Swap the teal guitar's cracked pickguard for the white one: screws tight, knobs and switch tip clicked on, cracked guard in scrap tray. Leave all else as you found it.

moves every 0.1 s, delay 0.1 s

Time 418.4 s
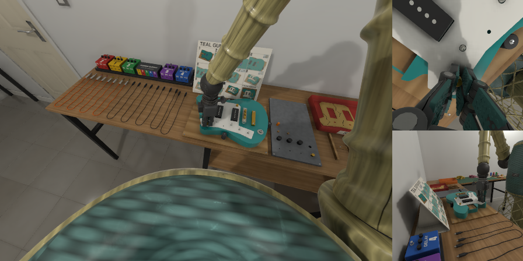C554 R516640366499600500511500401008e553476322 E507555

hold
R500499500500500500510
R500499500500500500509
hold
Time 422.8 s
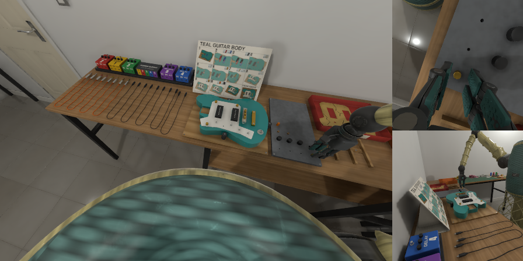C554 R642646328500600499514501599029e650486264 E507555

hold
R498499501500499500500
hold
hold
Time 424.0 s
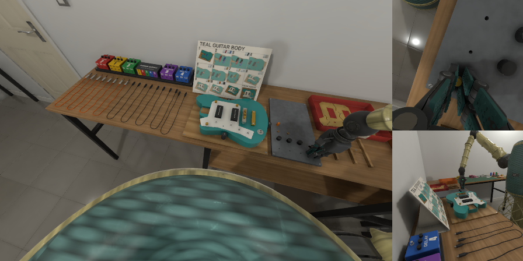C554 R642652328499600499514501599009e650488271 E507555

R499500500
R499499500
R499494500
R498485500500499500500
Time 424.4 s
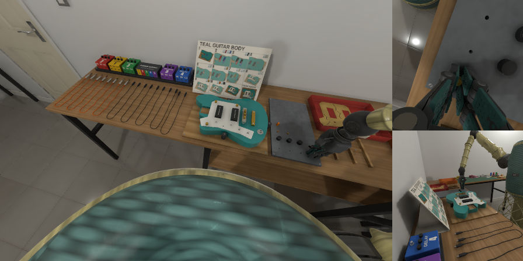C554 R641652328499600499514501599008e650488271 E507555

R498471500
R495460501500497500500
R486457504500489500500e484477475
R475461508500481500500e483480483
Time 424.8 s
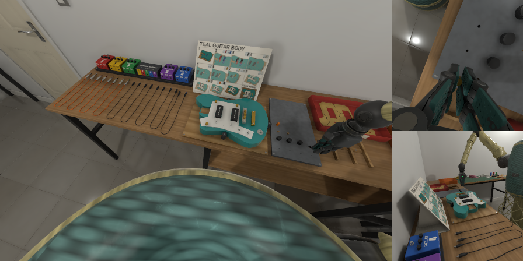C554 R640638328499600500509500600008e648483261 E507555

R461472513499471500500e494492492
R450485516500462500500e503504504
R446495518500457501500e506509516
R443499519500456501500e507513524
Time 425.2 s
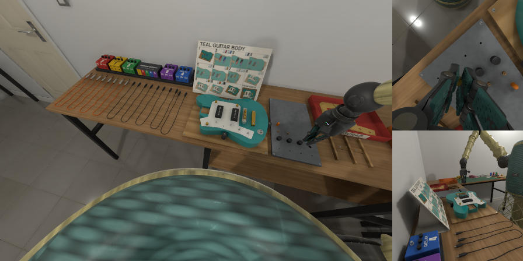C554 R622627334501600500462500592008e644478258 E507555

R441500519500455501500e507515529
R441501519500455501500e509520532
R442501519500455502500e505520536
R442501519500455502500e497515540
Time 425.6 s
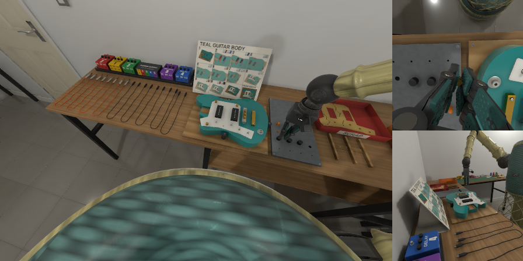C554 R596627342501600499412501547008e645483271 E507555

R441500519501455501500e490512543
R440500520501455501500
R441501519500455502500
R442502519500456502500
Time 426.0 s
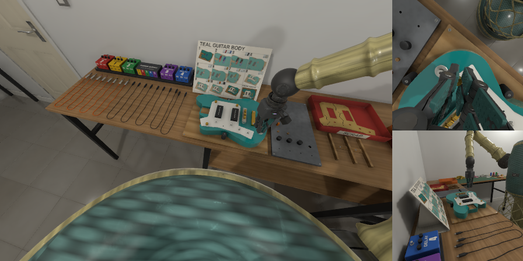C554 R571627350501600500402501480008e640488291 E507555

R445503518500458502500
R448504517500461501500e479516541
R458511513500468501500e481517537
R469517510500477501500e483516531
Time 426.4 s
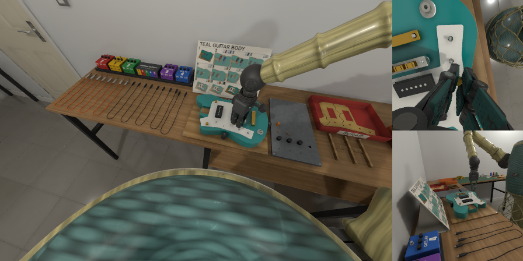C554 R548628357501600499431500427008e629493310 E507555

R483513506500487501500e491511518
Re498505506
hold
R500501499
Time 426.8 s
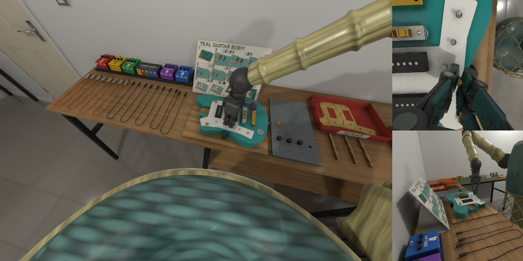C554 R542632360500600499444500417008e623497319 E507555

hold
R500500500
R499500501
R494503504
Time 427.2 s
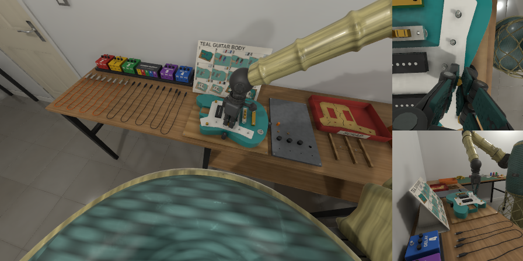C554 R542633359500600499444499417008e624497318 E507555

R488507508
R487510509
R491510507
R496507503501500501500
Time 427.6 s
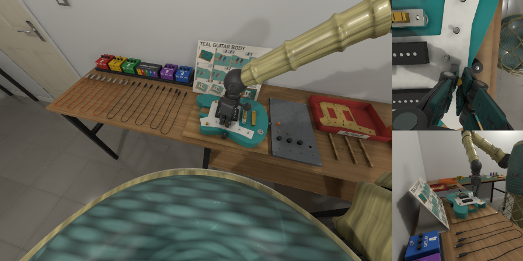C554 R537636363500600499444499417008e619498323 E507555

R499504500
R500503499
R500503500
hold
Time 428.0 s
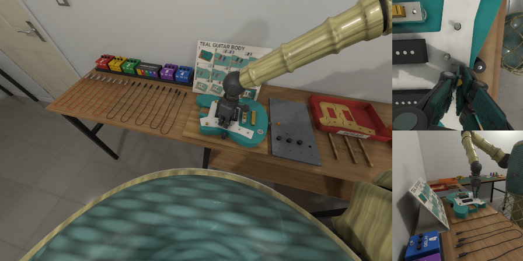C554 R537638363499600500444500417008e618500325 E507555

hold
R500499500
hold
R500500500500504500500
R500501500500522500500
